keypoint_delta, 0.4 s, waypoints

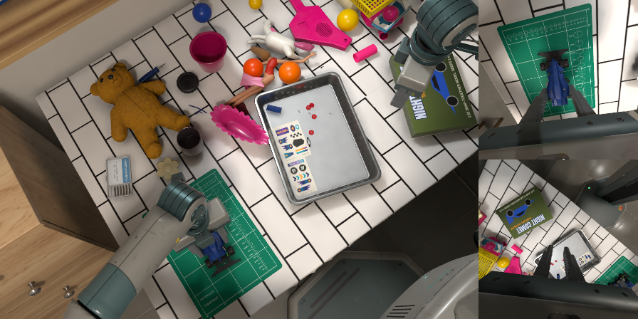R 267 849 418, 0 100 0, -46 0 -89, 27. L -141 1042 147, 8 99 -14, 87 0 50, 55. Camera 1099, -7 94 32, 100 7 0

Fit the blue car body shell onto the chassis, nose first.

R500500500 L500515501492499495507499504
